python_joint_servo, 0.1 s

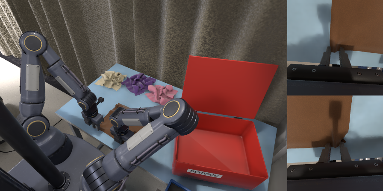R joints 19 44 50 136 -72 54 89, 284 -103 14, 0 0 -100, 2 -100 0, 23. L joints -9 34 21 136 -57 36 82, 281 88 14, 0 0 -100, 1 -100 0, 21. Torso joints 516. Base. Camera -66 -451 868, 59 38 -72, 54 -84 0
right.servo_j([0.327, 0.766, 0.877, 2.377, -1.250, 0.948, 1.558])
right.gripper.move(0.023)
left.servo_j([-0.155, 0.598, 0.369, 2.367, -0.991, 0.630, 1.423])
left.gripper.move(0.021)
torso.move(0.516)
base.move(0.000, 0.000, 0.000)

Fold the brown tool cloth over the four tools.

right.servo_j([0.327, 0.771, 0.871, 2.377, -1.256, 0.946, 1.560])
right.gripper.move(0.017)
left.servo_j([-0.159, 0.607, 0.363, 2.365, -0.999, 0.625, 1.431])
left.gripper.move(0.018)
